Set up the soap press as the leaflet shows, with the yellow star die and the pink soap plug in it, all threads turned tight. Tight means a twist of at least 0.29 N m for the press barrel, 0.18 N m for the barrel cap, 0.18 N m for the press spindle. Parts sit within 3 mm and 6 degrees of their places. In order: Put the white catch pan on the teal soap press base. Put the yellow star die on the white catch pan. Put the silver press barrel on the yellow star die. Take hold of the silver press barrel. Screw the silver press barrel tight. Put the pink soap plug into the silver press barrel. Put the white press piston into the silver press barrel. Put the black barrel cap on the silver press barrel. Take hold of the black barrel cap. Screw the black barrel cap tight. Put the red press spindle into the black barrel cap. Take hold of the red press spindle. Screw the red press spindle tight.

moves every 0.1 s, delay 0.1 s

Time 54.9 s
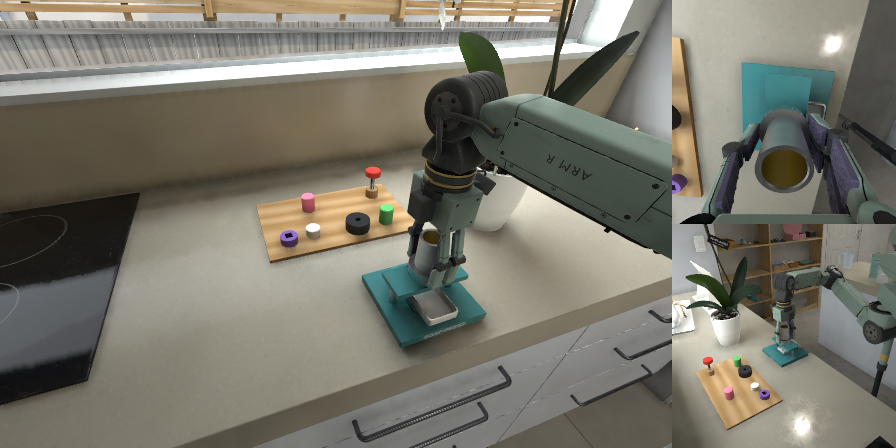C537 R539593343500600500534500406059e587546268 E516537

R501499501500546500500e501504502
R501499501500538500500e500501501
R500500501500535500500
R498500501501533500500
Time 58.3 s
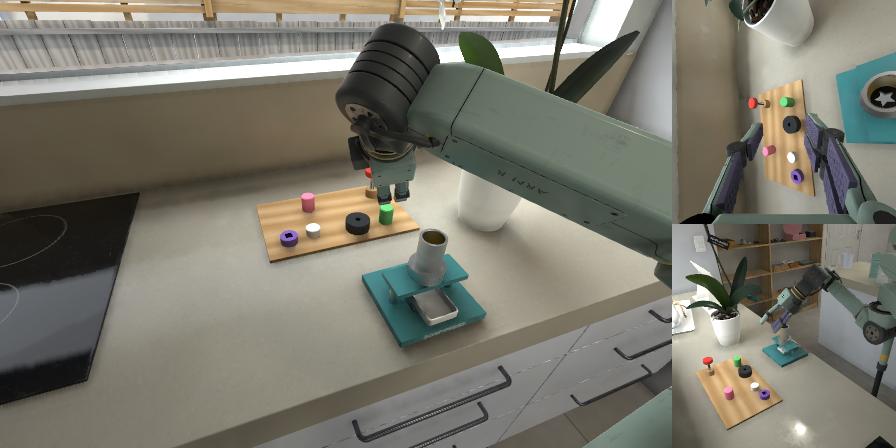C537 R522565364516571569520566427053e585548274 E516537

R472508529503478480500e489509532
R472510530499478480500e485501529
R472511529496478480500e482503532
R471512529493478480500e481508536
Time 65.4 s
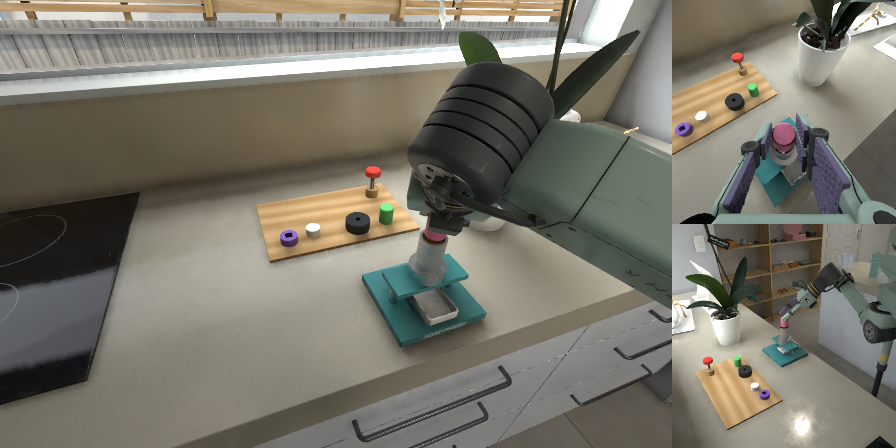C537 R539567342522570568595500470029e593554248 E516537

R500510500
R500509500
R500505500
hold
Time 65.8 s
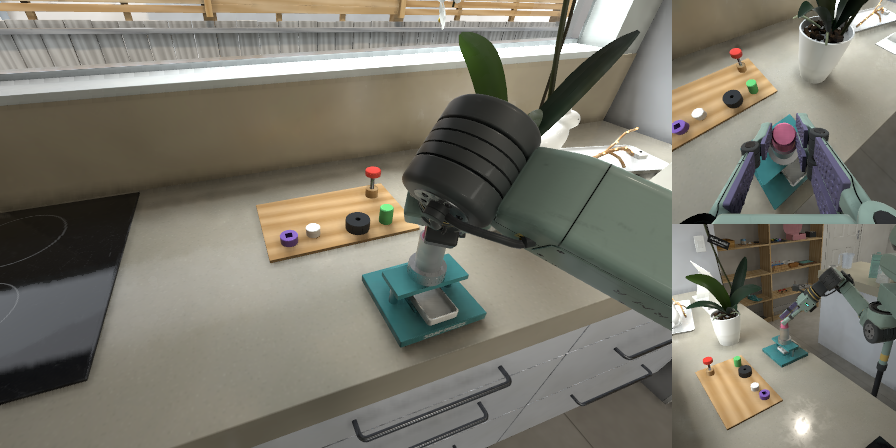C537 R539571342522570568595500470029e594556248 E516537

hold
R500500500500500500517
hold
hold
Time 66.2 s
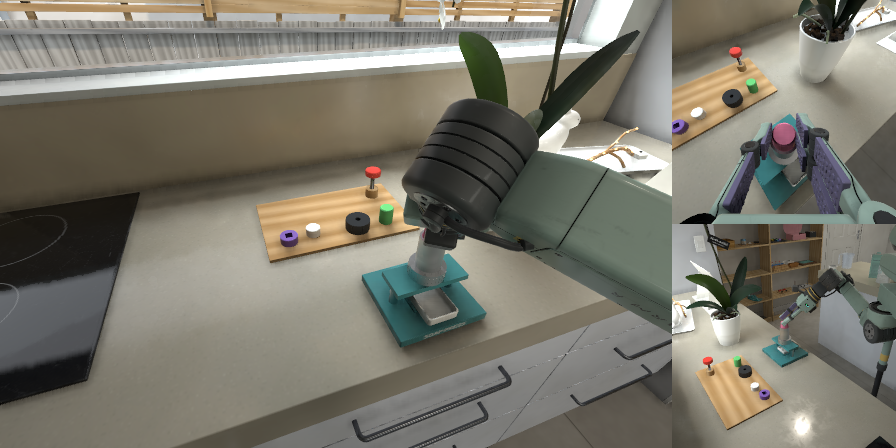C537 R539572342521570568595500470032e594556248 E516537

hold
hold
hold
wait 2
R499492495500500500507
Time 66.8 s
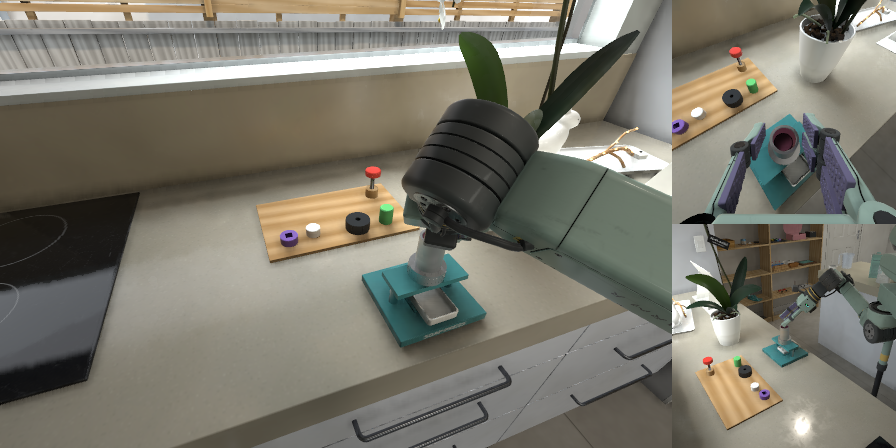C537 R539572342521570568595500470047e594556248 E516537

R497484491
R492484495499500501500
R487491505498499502500
R476498518499498504500
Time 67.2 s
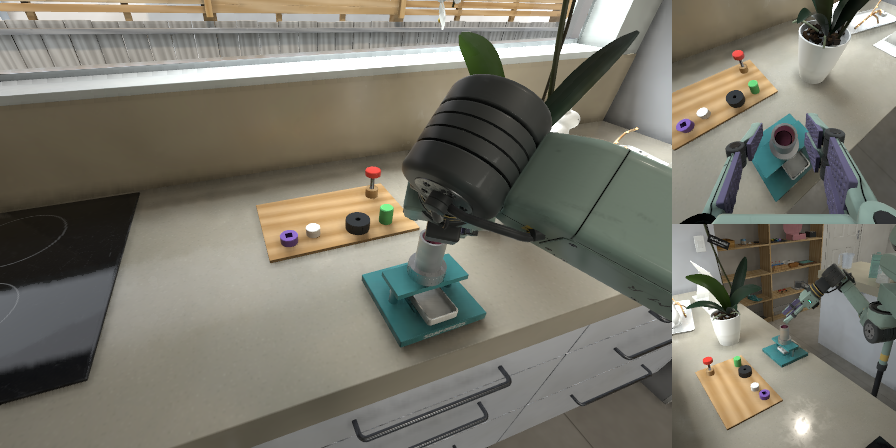C537 R537567340521571568595500470054e593553248 E516537

R467503528502496505500
R460507536506495504500e492495541
R457511540509495505500
R456514540507495506500
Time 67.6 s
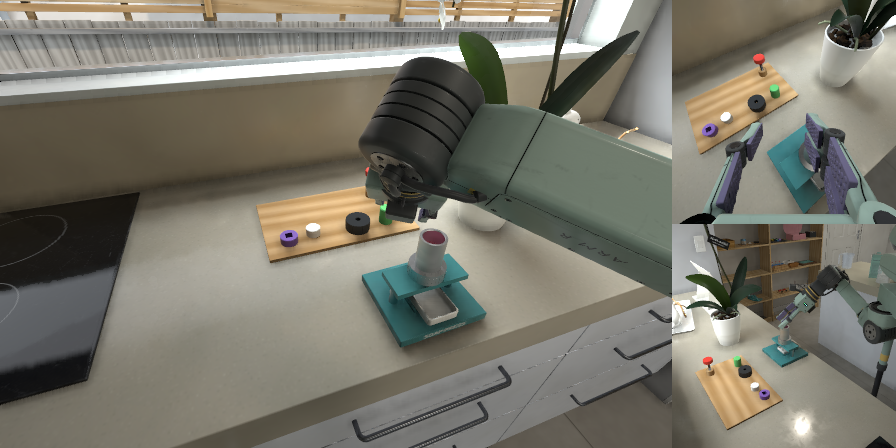C537 R524567350514570570597506475054e590549261 E516537

R456517538503495506500
R458519536493495507500e480502551
R463520533483496506500e476514560
R469520527476497505500e471514559
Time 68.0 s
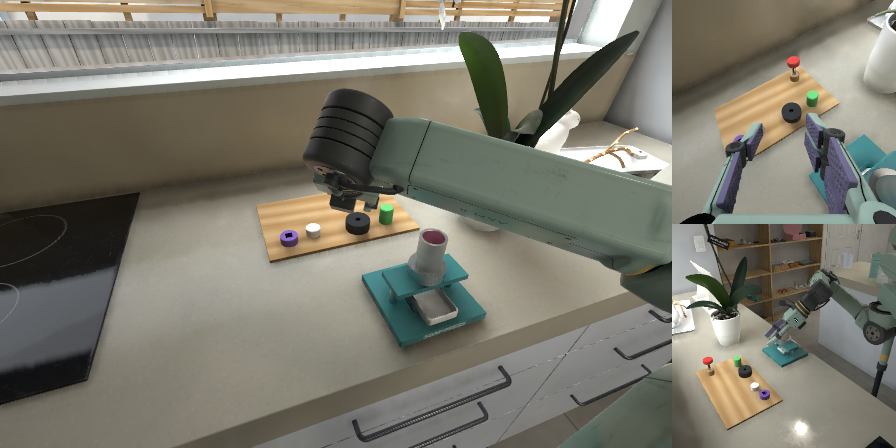C537 R506574366503570571597515481054e583549281 E516537

R473522522472497503500e465506552
R478520518471498501500e462501545
R481520515471498500500
R484522513472499499500e458500536
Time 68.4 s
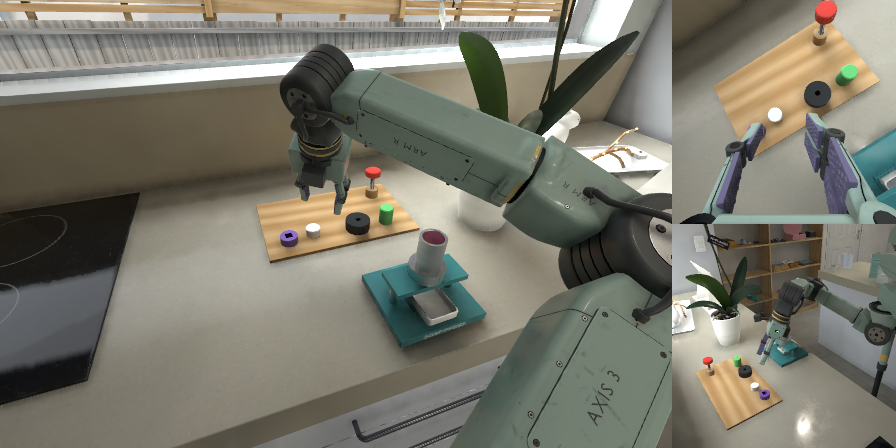C537 R495583376498592539597511479054e568552304 E516537

R487524510475499498500e460501531
R491523507482500498500
R494521504490500498500
R498512502496500499500
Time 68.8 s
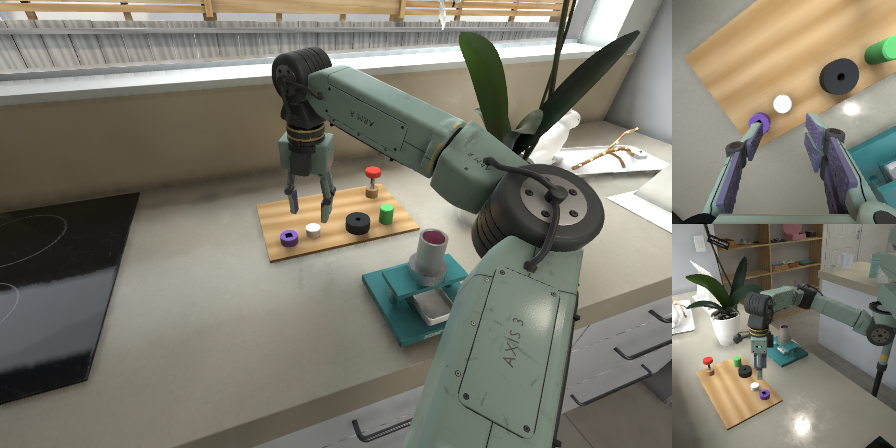C537 R489593381499600503598501478054e552553317 E516537

R500504500
hold
R500500500
R500501502
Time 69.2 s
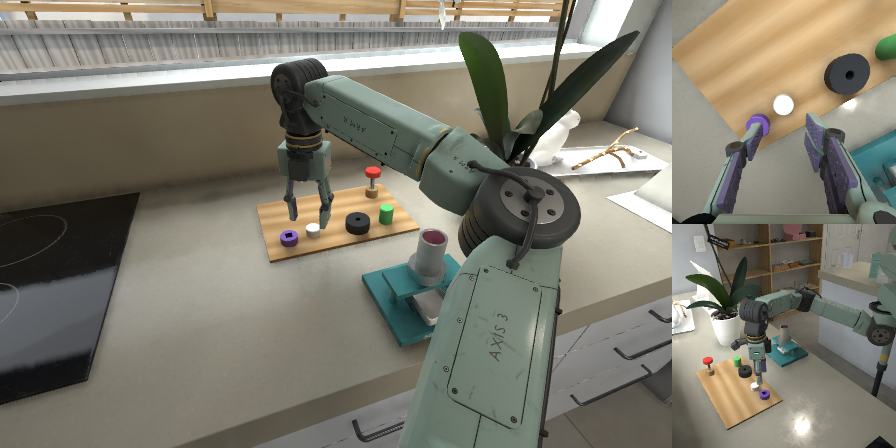C537 R488596381500600500598500478054e550555319 E516537

R501506508
R503513514
R503519515
R502520510
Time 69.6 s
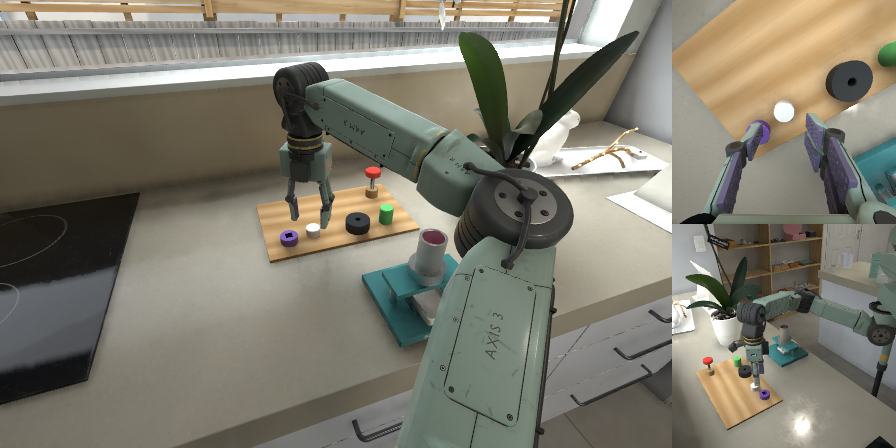C537 R489599384500600500598500478054e549556320 E516537

R501517505
R500512502
R500506500
hold
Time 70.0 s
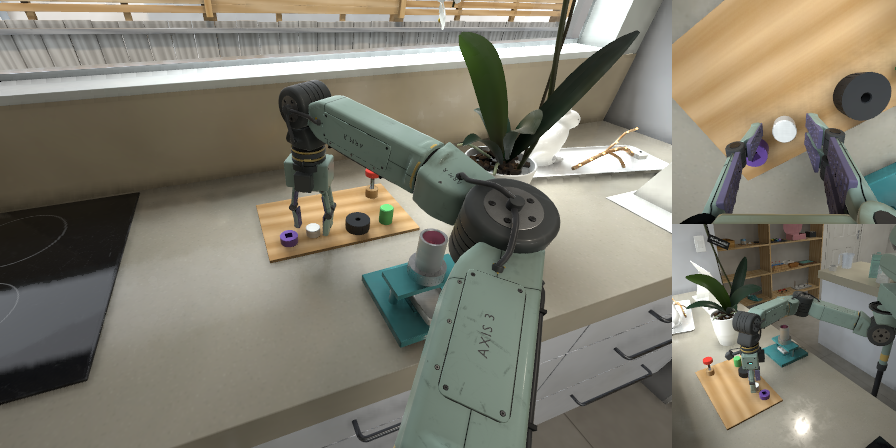C537 R489606387500600500598500478054e549560321 E516537

hold
R500500500
R500500500500500500460
R500500500500500500460
R500500500500500500460
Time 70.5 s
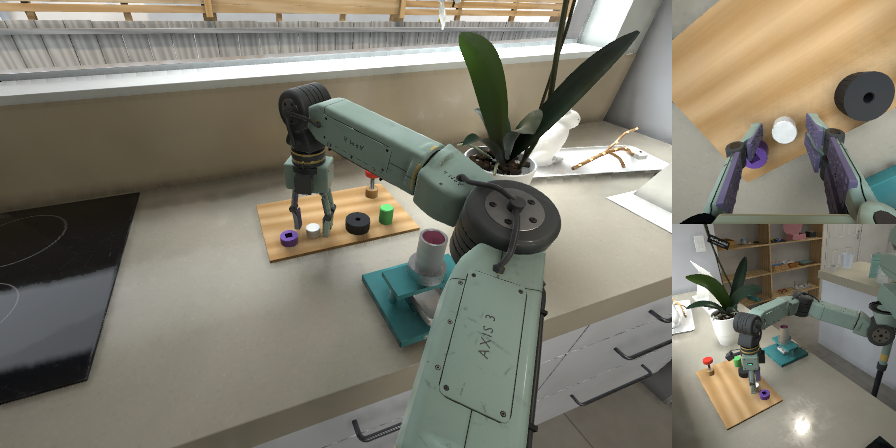C537 R489606387500600500598500478054e549560321 E516537

R500500500500500500460
R500500500500500500460
R500500500500500500466
hold
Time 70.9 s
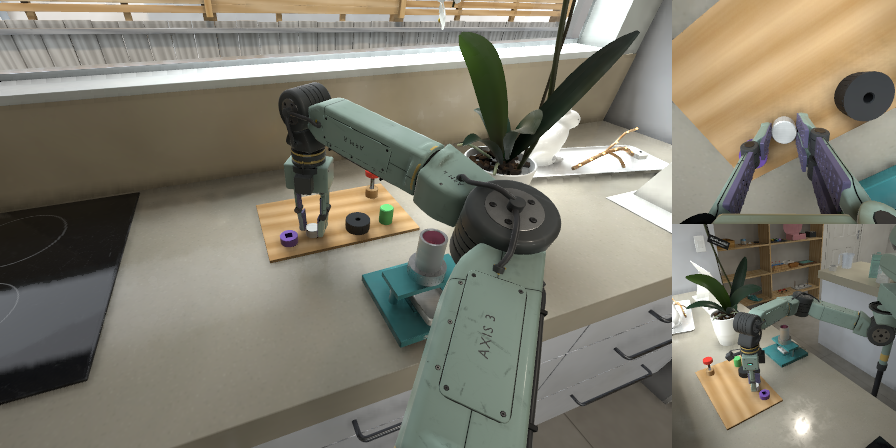C537 R489606387500600500598500478030e549560321 E516537

hold
hold
hold
R502492498
R505483494500501500500
